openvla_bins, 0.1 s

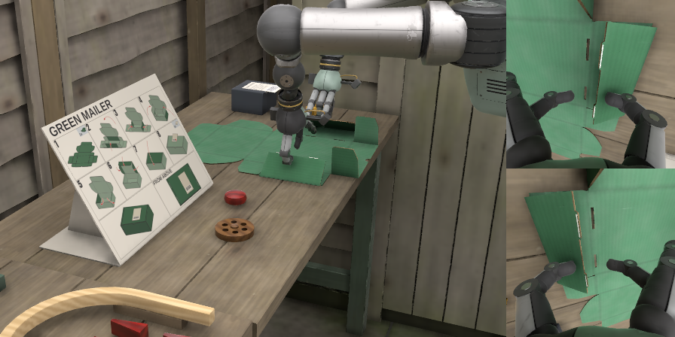R 204 -139 2001, -10 98 17, -35 12 -93, 43, tips 0 -30 129, 23 102 129, 0 30 131, -23 102 129. L 103 -35 1762, 8 81 59, -35 57 -74, 43, tips 0 30 130, 23 -103 129, 0 -31 130, -23 -102 129. Base. Camera 702, 1 -92 -39

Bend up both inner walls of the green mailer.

129 124 129 130 128 128 94 128 127 128 128 128 128 128 128 128 128 128 128 126 126 124 128 128 128 95 128 128 128 128 128 128 128 128 128 128 128 128 128 128 128
